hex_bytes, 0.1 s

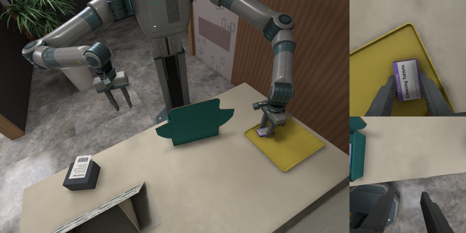R -314 543 577, 0 100 0, -98 0 -20, 50. L 356 773 535, 0 100 0, -16 0 99, 44. Base. Camera 790, -10 74 66, 99 14 0

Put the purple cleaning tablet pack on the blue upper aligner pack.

8008008008008008009C27FE8007C2800800800BCB800800800
